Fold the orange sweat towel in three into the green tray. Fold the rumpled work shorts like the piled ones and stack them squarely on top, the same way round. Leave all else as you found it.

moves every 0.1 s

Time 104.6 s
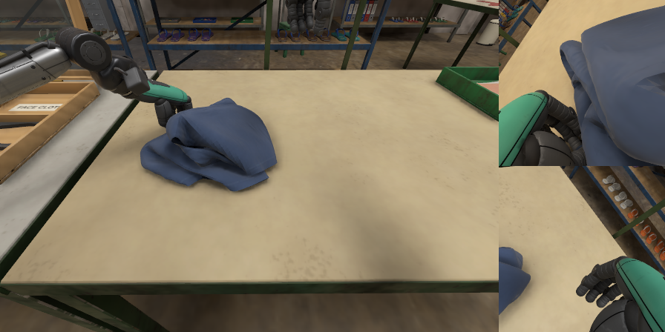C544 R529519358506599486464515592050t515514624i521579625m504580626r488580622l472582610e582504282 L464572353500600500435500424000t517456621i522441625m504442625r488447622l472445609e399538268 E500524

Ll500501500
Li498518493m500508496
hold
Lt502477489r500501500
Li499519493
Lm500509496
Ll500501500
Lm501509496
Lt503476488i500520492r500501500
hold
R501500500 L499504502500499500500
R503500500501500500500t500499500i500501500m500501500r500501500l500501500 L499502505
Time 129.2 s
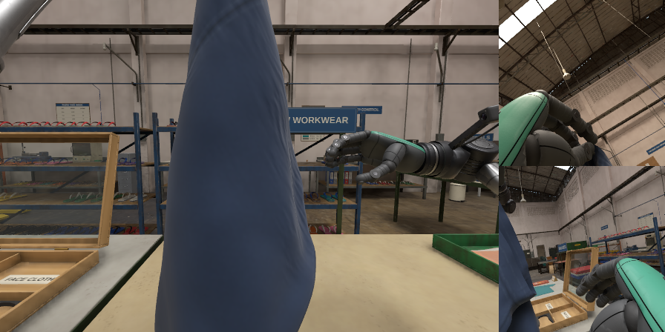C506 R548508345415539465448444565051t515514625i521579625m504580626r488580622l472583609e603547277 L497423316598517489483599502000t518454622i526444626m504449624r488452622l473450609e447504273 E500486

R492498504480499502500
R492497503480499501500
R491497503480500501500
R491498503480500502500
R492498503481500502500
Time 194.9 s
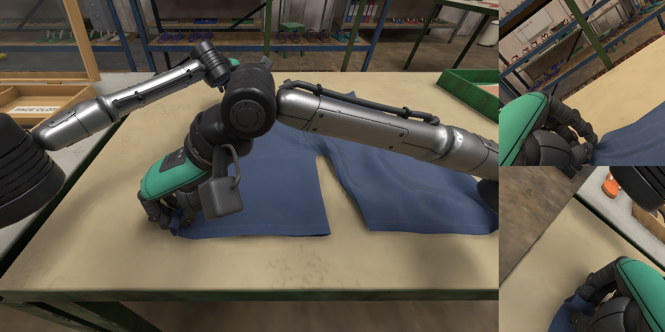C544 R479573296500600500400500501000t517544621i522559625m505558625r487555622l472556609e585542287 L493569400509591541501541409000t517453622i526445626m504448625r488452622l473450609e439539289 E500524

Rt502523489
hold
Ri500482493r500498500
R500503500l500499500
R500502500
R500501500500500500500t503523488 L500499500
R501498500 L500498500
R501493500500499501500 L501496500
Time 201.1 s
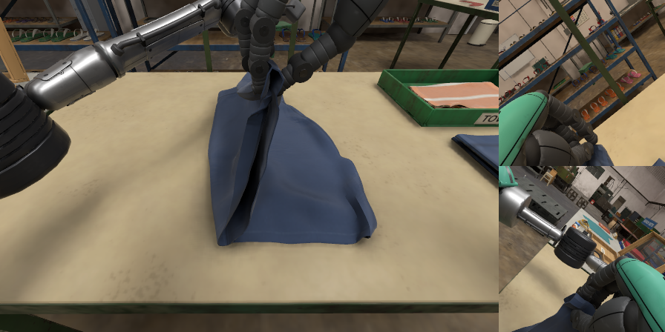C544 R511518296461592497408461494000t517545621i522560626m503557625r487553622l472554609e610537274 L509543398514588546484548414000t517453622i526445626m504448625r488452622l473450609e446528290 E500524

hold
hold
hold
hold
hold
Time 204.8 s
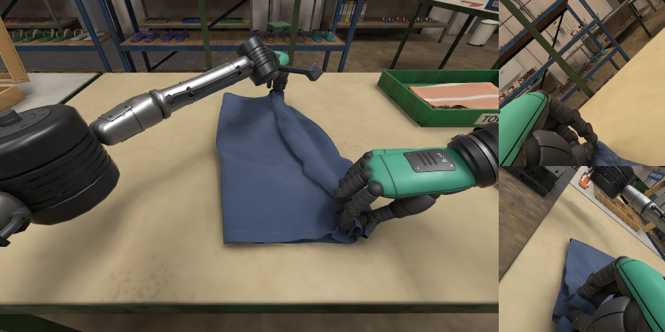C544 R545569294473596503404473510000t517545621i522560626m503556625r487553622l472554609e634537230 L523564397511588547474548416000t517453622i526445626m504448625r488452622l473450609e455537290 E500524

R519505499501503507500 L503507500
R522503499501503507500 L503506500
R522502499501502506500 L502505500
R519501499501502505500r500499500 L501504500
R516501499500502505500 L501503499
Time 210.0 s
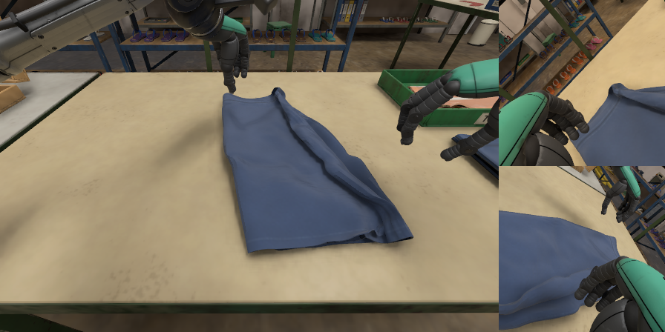C544 R569547312487599508416485552039t515520624i521573625m504573625r487574622l472576609e634537231 L497544363506598519472520406039t515480624i521426625m504426625r488425622l473424610e421527283 E500524

hold
hold
hold
B501496500
B506484500
L501500500 B511469501
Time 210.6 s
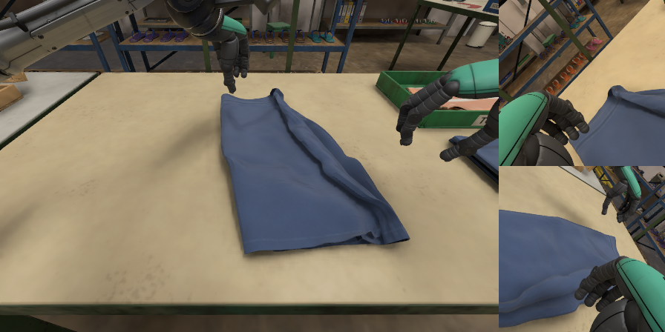C544 R569546312488599508416485551039t515520624i521573625m504573625r487574622l472576609e634537231 L497544364507598520472521406039t515480624i521426625m504426625r488425622l473424610e421527283 E500524

B514459502
B513461502
B510473501
hold
hold
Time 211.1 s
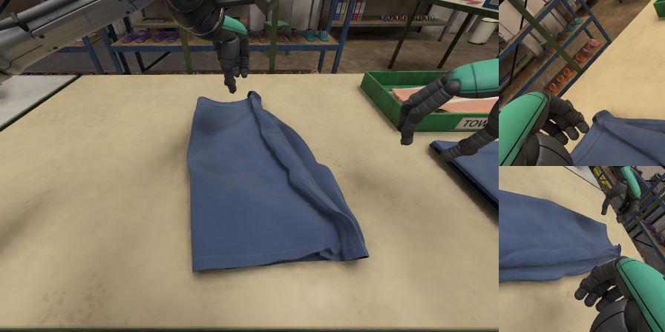C544 R569547312487599508416485552039t515520624i521573625m504573625r487574622l472576609e633536231 L497545363505598519472520406039t515480624i521426625m504426625r488425622l473424610e420527283 E500524

hold
hold
hold
hold
hold
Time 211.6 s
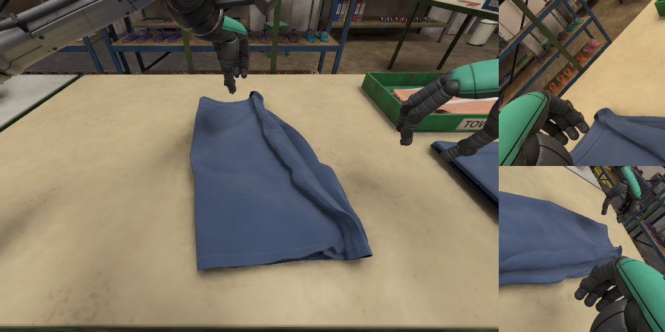C544 R569547312487599508416485552039t515520624i521573625m504573625r487574622l472576609e634537231 L497545363506598519472520406039t515480624i521426625m504426625r488425622l473424610e421527283 E500524

hold
hold
hold
R496500502500499499500i500501500m500501500l500501500 L499500498t500501500l500499500
R491500504499498499500t500497500i500503500m500503500r500503500l500503500 L496500494499499500500t500502500i500499500m500499500r500499500l500498500
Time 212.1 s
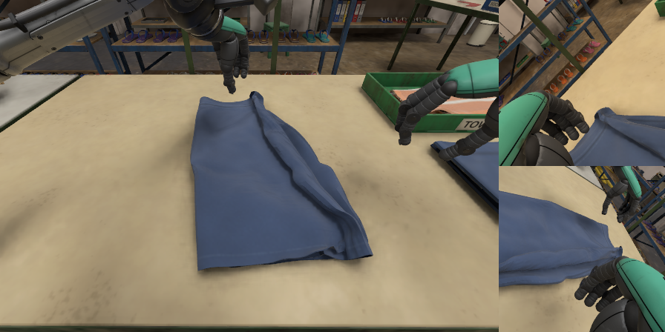C544 R568547312488599508415486551039t515520624i521574625m504574625r487574622l472577609e634538232 L496545363506598519472520406040t515481624i521426625m504426625r488425622l473423610e421527283 E500524

R483500508499496498500 L493500490498498499500
R477500511499495497500i500503500m500503500 L491501487498497499500t500503500i500497500m500498500r500497500l500497500
R470500515498493495500t500496500i500504500m500504500r500504500l500504500 L489503483497496499500m500498500
R466500517498492494500t500497500i500502500m500502500r500503500l500503500 L487505480496495498500m500498500
R462500518498490493500t500493500i500506500m500506500r500507500l500507500 L486508477496494498500t500502500i500498500m500497500r500498500l500498499
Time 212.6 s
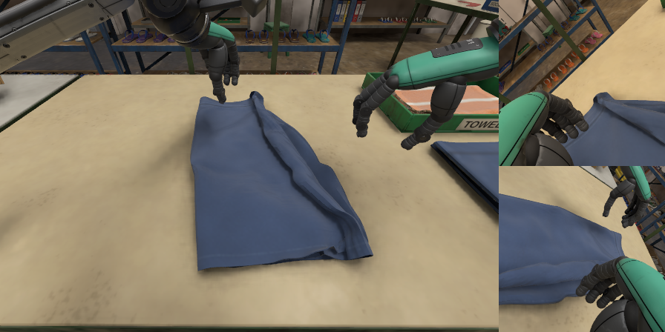C544 R555547319494600503409493542049t515515624i521579625m504579625r487580622l472582609e624548253 L492546355507599515479516404046t515484624i521423625m504423625r488422622l472420610e415528280 E500524

R461501518497490493500t500498500i500502500m500502500r500502500l500502500 L486510476496494498500t500502500i500498500r500498500
R462502518497490493500t500493500i500507500m500507500r500506500l500506500 L487511476495494498500t500503500i500497500m500497500r500497500l500497500
R465503518498490493500t500498500i500502500m500502500r500501500l501501500 L488513476495495498500
R467504517498490493500t501493500i500507500m500507500r500507500l501505500 L490514476495495498500t501503500i500497500m500497500r500497500l500497500e486502490
R468505516498490493500t501498500i500501500m500501500r500502500l500501500 L491515477495494498500
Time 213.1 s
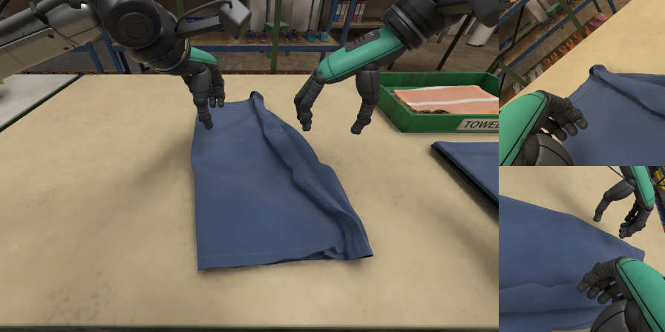C544 R537549328507600498403507525064t515507624i521587625m504587625r487587622l473589609e607547275 L486553342510599509489510401053t515487624i521419625m504419625r488418622l472416609e407531275 E500524

R470509515498490493500t500494500i500506500m500506500r500507500l500505499 L492517477496494499500
R472515515499491494500t500498500i500502500m500502500r500502500l500501500 L492520477497494499500t500501500
R475522513500492494500t500494500i500506500m500506500r500506500l500505498 L493523479498494499500
R477527512500493495500t500498500i500502500m500502500r501501500l500501499 L495524481498494499500
R482527509500494495500t500496500i500504500m500504500r501504500l500504498 L497523483499495500500
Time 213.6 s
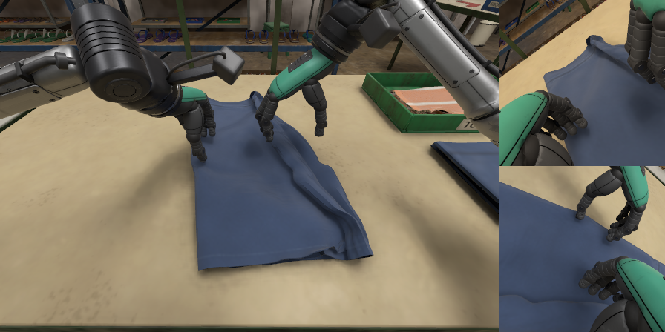C544 R525559334518598498402518510075t515502624i521592625m504592625r488592622l473591609e592546284 L483564332512599506500506400055t515488624i521418625m504418625r488418622l472415609e401535270 E500524

R486524507500495496500 L497519486499496500500
R491517505l499505498 L499513490
R494512503500498499500 L499509493499499499500
R497506502 L500505496
hold
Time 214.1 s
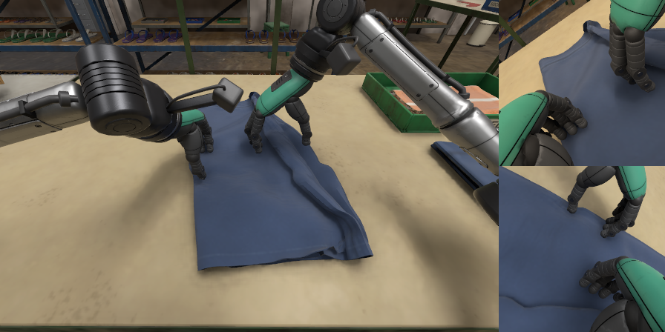C544 R521566336521598498403522506079t515500624i521594625m504594625r488595622l473593608e587548285 L482569328512599506503505400055t515488624i521418625m504417625r488417622l472415609e399537268 E500524

hold
R500499499
Lm501500500
L500500500
L500502500
L500503500m500501500
L500503500
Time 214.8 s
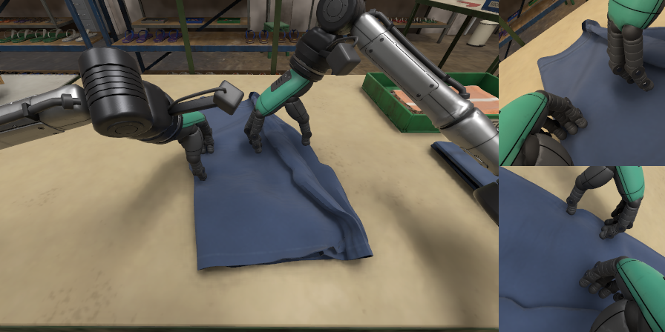C544 R521566336521598499402521506079t515500624i521594625m504594625r488595622l473593608e587548285 L483570328512599505503505400055t515488624i521418625m504418625r488417622l472415609e399538268 E500524

L500503500
L501503500
L501503500i499500500
L500502500
L500502500
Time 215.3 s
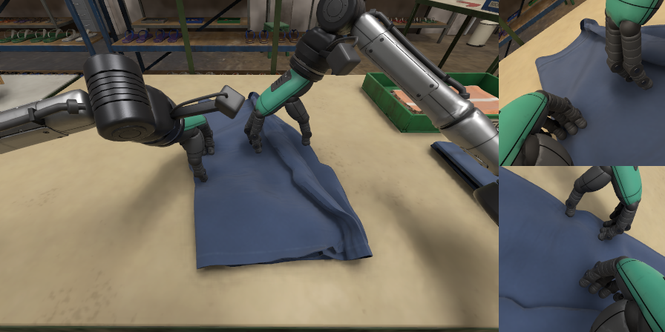C544 R521566336521598499402521506079t515500624i521594625m504594625r488595622l473593608e587548285 L483571328512599506503505400055t515488624i521418625m504418625r488417622l472415609e399538268 E500524

hold
L500502499
Lm499500499
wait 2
L500502500t500501501i501500500m500500501
R500500500
R501502500 Lt500502500
R501504500500499499500 L500503500m500499500
R501505500 Lm500499500
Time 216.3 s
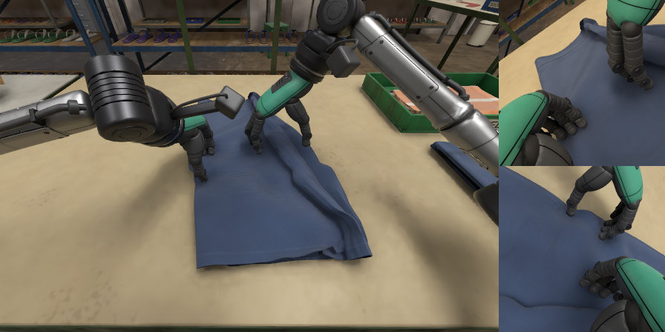C544 R521566336522598499403522506079t515500624i521594625m504594625r488595622l473593608e587549285 L483571328512599505503505400055t515488624i521418625m504418625r488417622l472415609e399538268 E500524

R501504500
hold
hold
R500500501 Lm500499501
hold
hold
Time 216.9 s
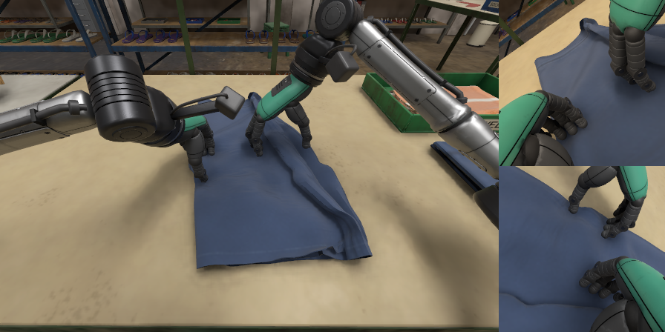C544 R521568337522598499403522505079t515500624i521594625m504594625r488595622l473593608e588549285 L483571329512599505503505400055t515488624i521418625m504418625r488417622l472415609e399538268 E500524

R501500500
R502500500
R504501500
R505501500 Lt499502501
R507501500
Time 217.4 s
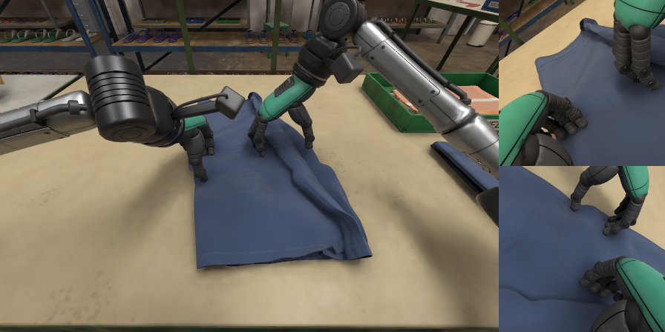C544 R523568337522598499403522505080t515500624i521594625m504594625r488595622l473593608e589549285 L483571329512599505503505400055t515488625i521418625m504418626r488417622l472415609e399538268 E500524

R509501500
R511501500 Lm500498500
R512501501 Lt500503500
R513501501
R514500501 Lt500503499
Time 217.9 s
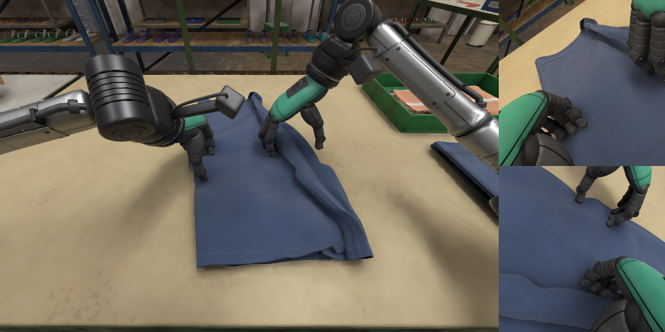C544 R529568337522598499403522505080t515500624i521595625m504595625r488595622l473593608e592550283 L483571329512599505503505400055t515488625i521418625m504418625r488417622l472415609e399538268 E500524

R514499501
R515498501
R514499501m501499500
R514499501
R514500501m500499500 Lt499503500
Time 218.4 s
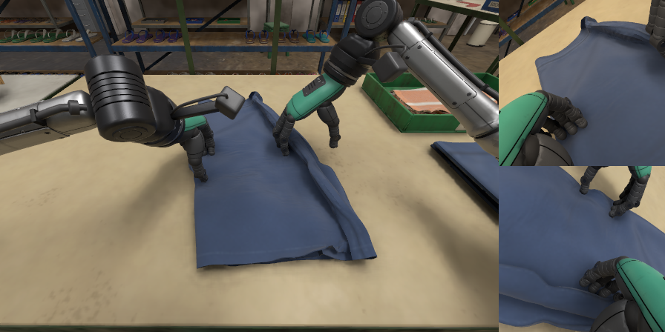C544 R536568337522598499403522505080t515500624i521595625m505594625r488595622l473593608e596550281 L483571329512599505503505400055t515489624i521418625m504418625r488417622l472415609e399538268 E500524

R514500501
R514501502 Lm499499500
R514501502 L500503500
R514501502
R515501501 Lt500503501
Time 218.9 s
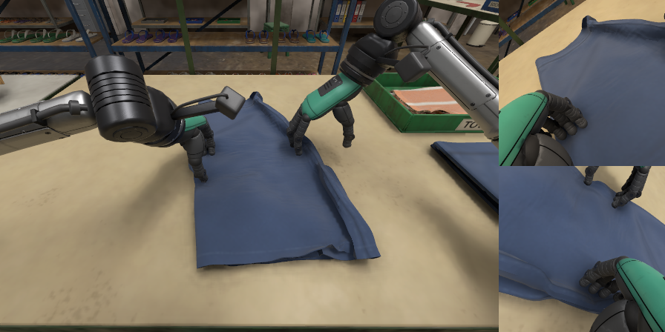C544 R543568338522598499403522505080t515500624i521595625m504594625r488595622l473593608e599550279 L483571329512599505503505400056t515489624i521418625m504418625r488418622l472415609e399539268 E500524

R514501502
R513500502 Lm500498501
R512499502
R511499501m500498500
R509500501m500498500
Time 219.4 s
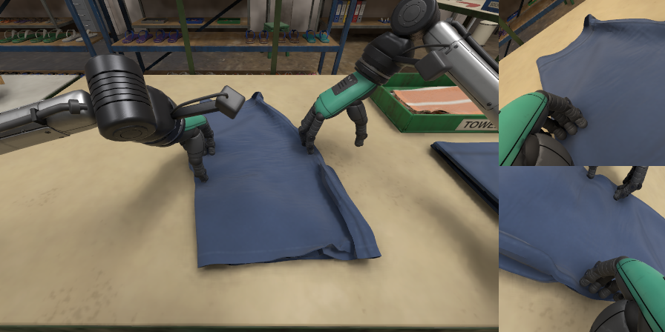C544 R549568339522598499403522505080t515500624i521595625m504595625r488595622l473593608e602550278 L483571329512599505503505400055t515488625i521418625m504418625r488417622l472415609e399538268 E500524

R507500501i500499500
R505500501
R503500501i499498500 L500503499t500503500
hold
R501500500
Lt500504499m500499500
hold
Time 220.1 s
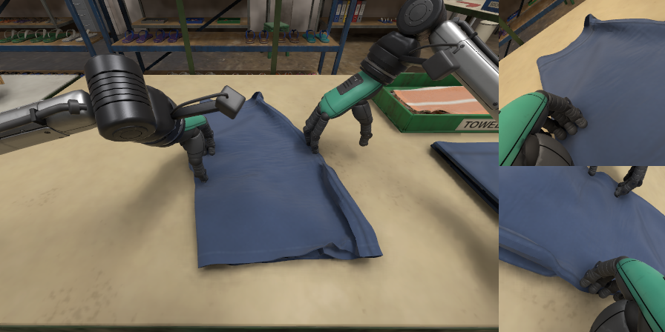C544 R551568339522598499403522505080t515500624i520594625m504594625r488595622l473593608e603550277 L483571328512599505503505400056t515489624i521418625m504418625r488417622l472415609e399538268 E500524

Ri500499501
Ri501499501 Lm501499500
R500499500
R503494499
R505488497500501500500i500498500 L500503500t500503501
R507484495
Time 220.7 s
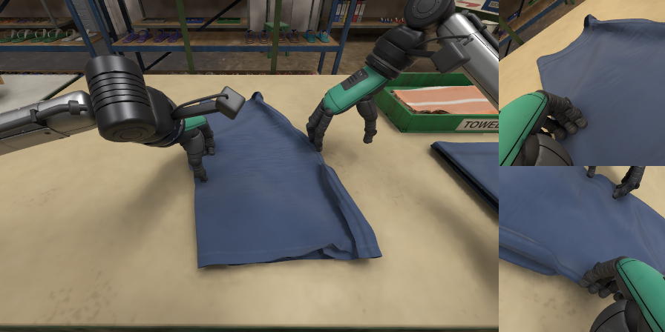C544 R552565338522598499403522506079t515500624i521593626m504594625r488595622l473594608e603549277 L483571329512599505503505400056t515489624i522418625m505418625r488417622l472415609e399539268 E500524

R505483492500501500500i500500499
R502485488500501500500 Lm499498500
R497488484500502501500 Lm499498501
R494491480500503501500i500501500
R492492477500503501500
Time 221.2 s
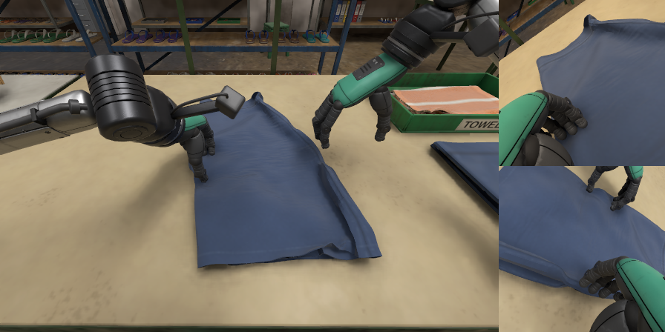C544 R552559331521598499403521509079t515500624i521594625m504594625r488595622l473594608e606548275 L483571329512599505503505400056t515489625i522418625m504418625r488417622l472415609e399538268 E500524

R491493475
R490494474499502501500
R489496474499503501500
R489497475500503501500
R488498476500503500500
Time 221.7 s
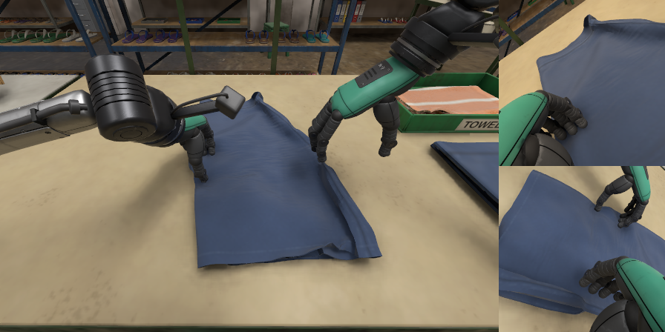C544 R547556318520598498403520514079t515500624i521594625m504594625r488595622l473594607e611550271 L483571329512599505503505400056t515489625i522418625m504418625r488417622l472415609e399538268 E500524

R488501477499503500500 Lt501503500
R487504477499502500500
R487506476500502500500
R486508477500503500500e507502493
R487509478500503501500
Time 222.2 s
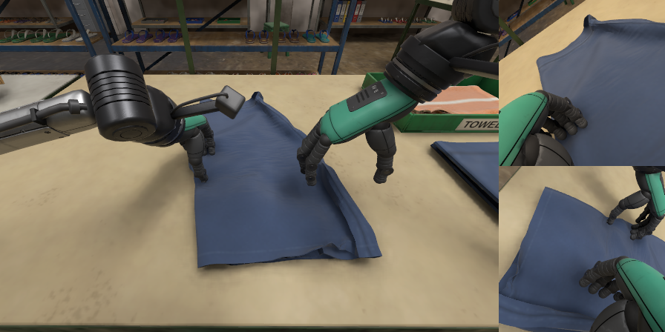C544 R540559306520598497404520518079t515500624i521594625m504594625r488595622l473594607e613551268 L483571329512599505503505400056t515489624i522418625m504418625r488417622l472415609e399538268 E500524

R489511480499503501500
R493513483 Lm500498500
R499517487499501500500 L500503499
R506519490500501500500
R513515491
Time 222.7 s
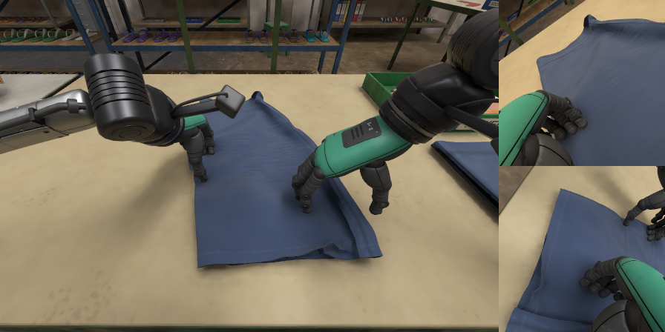C544 R540566298520598496404520521079t515500624i521594625m504594625r488595622l473594607e617553262 L483571328512599505503505400056t515489624i522418625m504417625r488417622l472415609e399538268 E500524

R518509491 Lm500499500
R522504492
R524502492
R525500491
R525500490
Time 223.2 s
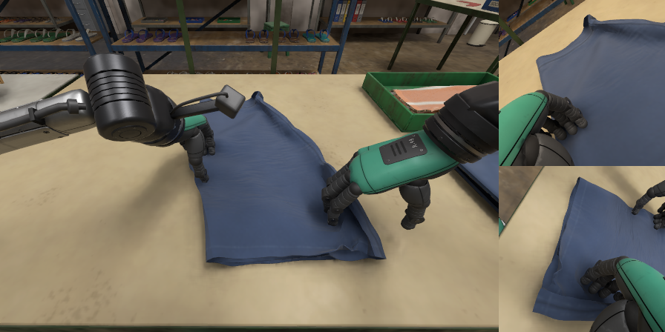C544 R551568294519598496404519521082t515500624i521599624m504594625r488595622l473594607e626550250 L483571328512599505503505400056t517490624i522418625m504418625r488417622l472415609e399538268 E500524

R525500491i500495501 L499503500500499501500t499502500
R526501491i500492502 Lt497501500
R526500492i501488502 Lt495499500
R525498493i501486503 Lt495495500i499502500m500501500r500504500l500504500
R524493494i501484503m500501500 L499502501t496488500i499505500m500503500r500506500l500506500
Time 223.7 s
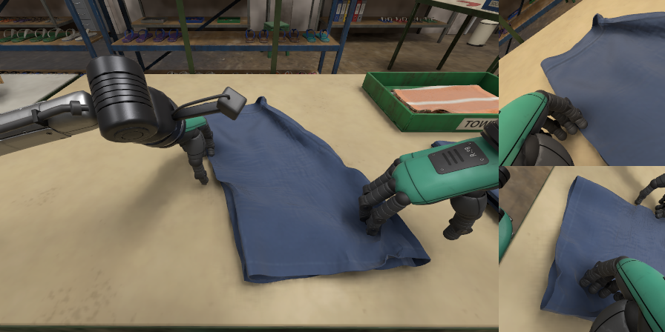C544 R563567290519598496404520521079t515500624i521593626m504594625r488595622l473594607e633540234 L483572328512599505504505400057t516491625i521419625m504418625r488419622l472418609e400538268 E500524

R521488495t500502500i500494500m500499500r500498500l500501500 L500501500t500482498i499508499m500505499
R513484499500502502500t500505501i500499500r500493500l500496501 L500502500t500499500i500497500m500499500r500496500l500496500
R505483505501504504500t500503500m500498500r500499500l500498501 Lt499506500l501496500
R499482511501506505500t500505500i500499500r500496500l500496501 L500502501t499511501l500496500
R496482515501506505500t500511500i500494500m500497500r500496500 Lt499510500
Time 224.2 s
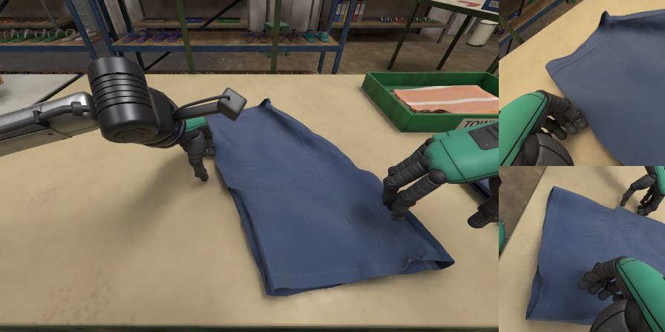C544 R567559292514599496405514527071t515505624i521589626m504592625r488590622l473590609e635534229 L483572329511599505504505400052t515485624i521418625m504418625r488417622l473416609e400539269 E500524

R495483517501504504500t500501500i500502500m500499500r500498500l500499500 L501503500t499509500
R494486515501503503500i500501500m500498500l500500501 Lt499509500
R496492510501502502500t500495500 L500503499t500508500
Rl500501500
Rm500499500
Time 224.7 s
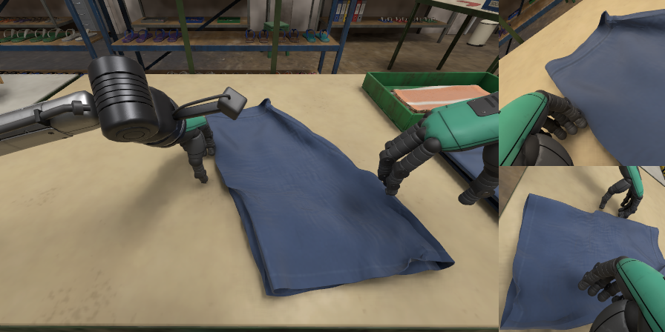C544 R565555297509600497405510531070t515505625i521589626m504590625r488589622l473589609e633540237 L483572329511599505504505400057t515490624i521418625m504418625r488417622l472416609e400539269 E500524

hold
hold
R497499504500501500500t500501500i500501500 Lt500504501
R494497508500502501500t500507500i500498500m500498500r500499500l500499500 Lt500503501
R489496514501504501500t500500499i500502500m500499500
R486496518501506502500t500509500i500496500m500497500r500497500l500497501 Lt500502500
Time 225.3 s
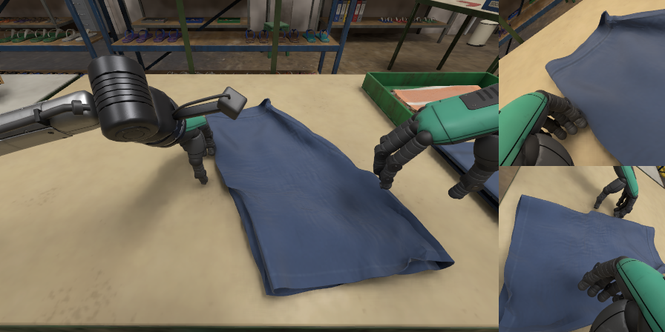C544 R563554300508600497406509533065t515508624i521589626m504588625r488589622l473590609e631543241 L483572329511599505504505400058t515491625i521418625m504418625r488417622l472416609e400539269 E500524

R481495524502507503500t500501500i500500499r500499500
R479494529502508503500t500502500i500497499m500495500r499496500l500496500 Lt500501500
R476494532503509503500i500496500e483507532
R475494532503510503500t500506500i500497501m500499500r500495500l500496499 Lt501500500
R476495532503510504500t500501500i500497500m500498500r500498500l500499500
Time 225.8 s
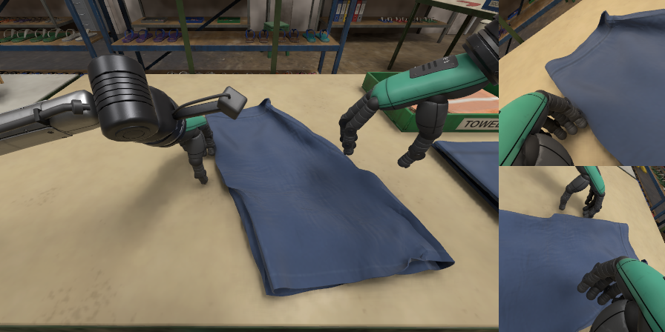C544 R552551314503600500412503547058t515511624i521584626m504584625r487584622l473585609e623548257 L483572328511599505504504400058t515491625i521418625m504418625r488417622l472416609e400539269 E500524

R476496533503510504500t500504500i500496500m500495500r500495500l500496500 Lt500499500
R476497533503510504500 L500502500
R475497533503509504500t500504500i500495500m500495500r500495500l500495500
R476498533503509504500t500503500i500495500m500496500 L500503500t500499500
R476499533503510504500t500506500i500497500m500498500r500496500l500496500 Lt501498500
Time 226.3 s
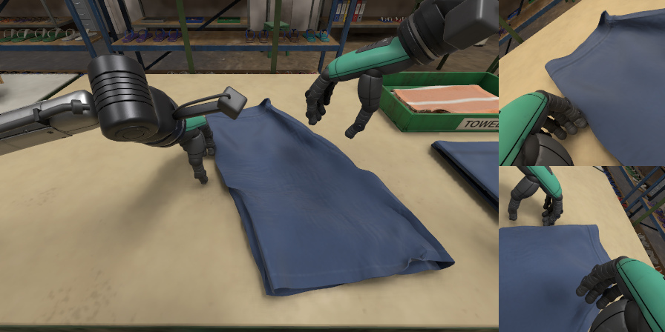C544 R539549330497600503421495561046t515516624i521578626m504577625r487578622l473579609e612549269 L483572328511599505504504400058t515491624i521418625m504418625r488417622l472416609e400539269 E500524

R476499532503510503500t500501500i500498500m500498500l500498500
R476500532503509503500t500501500i500498500r500496500l500497500 Lt501497500
R476501533503508503500t500508498i500494499m500497499
R477503534503506502500t500502500i500498500m500498500r500497500l500498500
R476503533503506502500t500502500i500498500l500498500
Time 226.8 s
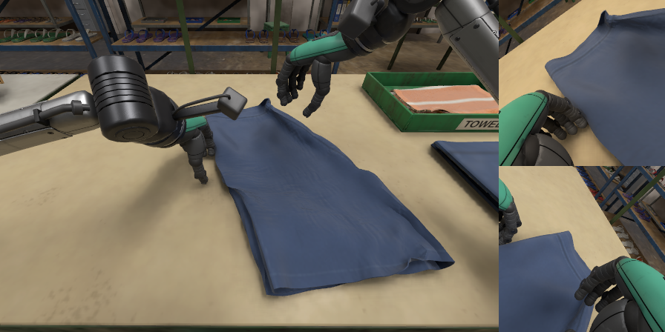C544 R527549347493599508431489571035t515523624i521573625m504574625r487573622l473575609e600549279 L483572328511599505503504400057t515490624i521418625m504418625r488417622l472416609e400539269 E500524

R476504533503506502500t501510498i500494499m500497499r500497500l500497500 Lt500497500
R476505533503506502500t500502500i500496500m500496500l500497500 Lt500496500
R477506533503505502500t500504500i500498500m500498500r500497500l500497500
R477506533503505502500t501511498i500494499m500496500e475494511
R478507532503506502500t500500501i500497500m500497500r500498500l500497500 Lt501496500
